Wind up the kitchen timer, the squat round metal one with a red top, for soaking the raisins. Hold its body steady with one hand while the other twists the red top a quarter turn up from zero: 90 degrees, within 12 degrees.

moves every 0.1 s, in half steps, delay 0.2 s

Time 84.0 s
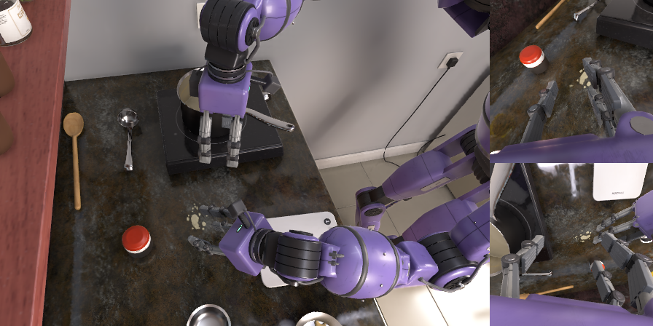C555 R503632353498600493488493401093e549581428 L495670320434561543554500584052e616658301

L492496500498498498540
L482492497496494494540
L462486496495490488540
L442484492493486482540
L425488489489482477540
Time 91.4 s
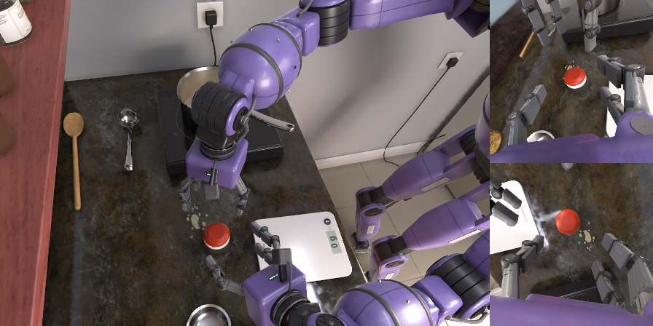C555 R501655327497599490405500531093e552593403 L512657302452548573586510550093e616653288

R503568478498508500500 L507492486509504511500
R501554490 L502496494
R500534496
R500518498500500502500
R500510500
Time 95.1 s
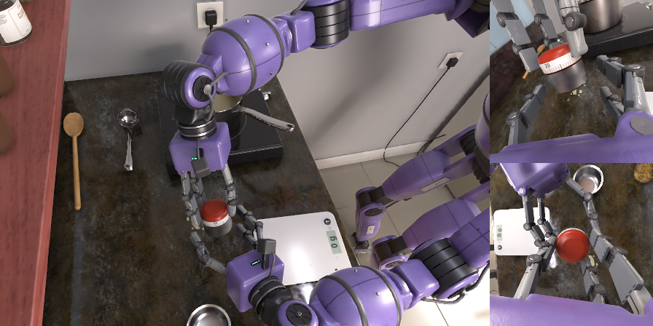C555 R500647323517591461402521506053e552594403 L503661316450534580587516547093e611654297

hold
hold
L502500500
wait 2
L500500500
hold
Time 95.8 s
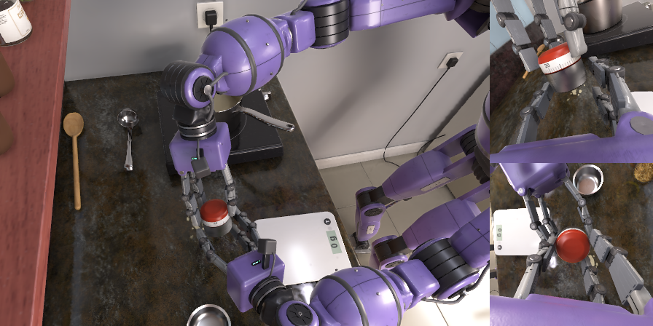C555 R500647323518591462402521506053e552594403 L503661316450534580587516547058e611654297

hold
R500498500500506498500 L500500500500502500495
R500498500500516496500
R500498500504530492500e502512508
R500496500507544486500
R500496498509556483500
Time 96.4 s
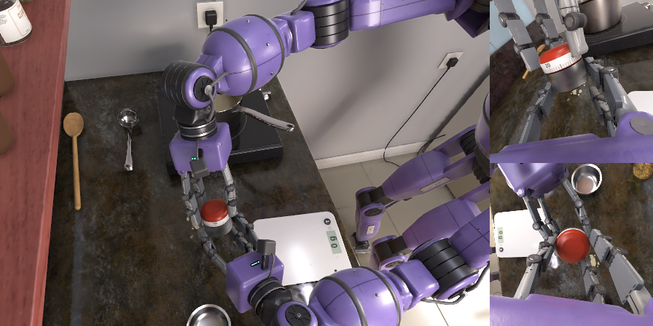C555 R500647323517591461403523511053e552594404 L503661316451534580587516546057e611654296

R500498498509562481500
R500498498511564481500
R500496498511566481500
R498496496511566481500
R498496496511566479500
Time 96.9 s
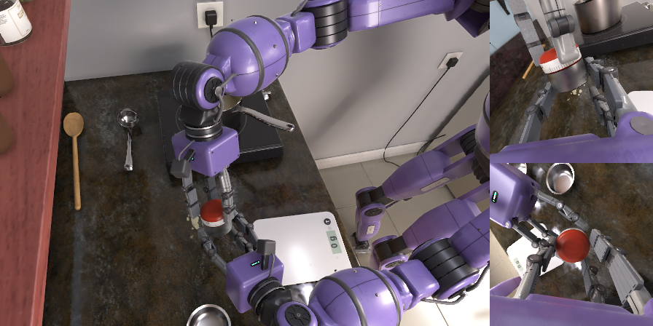C555 R501647322512592463426533559053e552596405 L503661316451534580587516546057e611654296

R498498498511566479500
R498498498511564481500
R498498498509558483500
R498496498509550485500
R498496498507536490500
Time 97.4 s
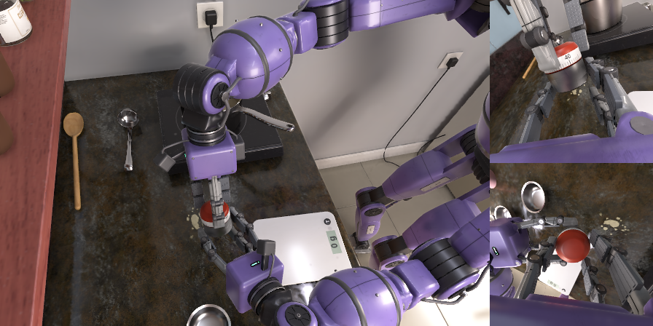C555 R500647322508594468482533593053e552594403 L503661316451534580587516547057e611654296

R498498498504522494500
R498498500500512498500
L502500502
hold
hold
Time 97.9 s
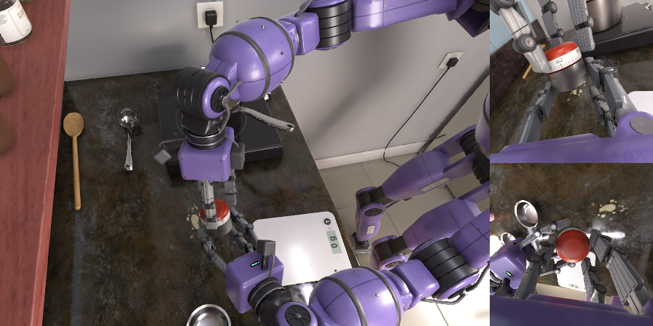C555 R500646321508595471513528595053e553593401 L503661315451534580587516547057e611654296

L502500500500500500525
hold
L502500500
L504500498
L504498496
L505496490
R502502500504498502500 L511490481
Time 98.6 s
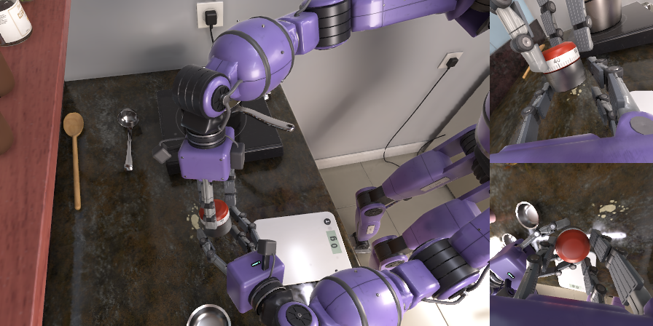C555 R500646321507595471513528595053e553593401 L503661315451534580587516547072e611654296

R502506498508498504500 L522484465
R502514494515500509500 L536470440
R504528494521500511500 L547456419
R504554492527500516500 L551452417
R504574494529500518500 L545456427
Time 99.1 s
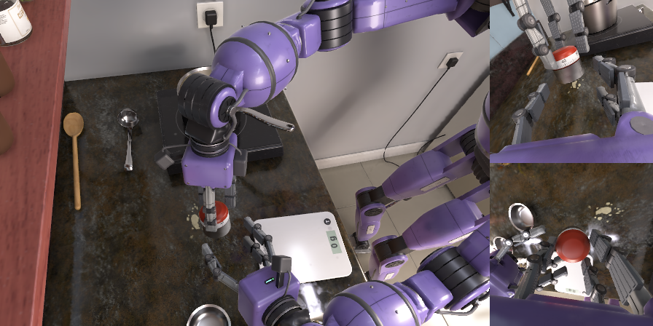C555 R500649321502598479512521597053e553592399 L510656305451534580587516547082e614654292

R504584494523500515500 L529466450
R502582496515500511500 L518478471
R502564500508500504500 L507488488
R500538500504500502500
R500518500 L500500502
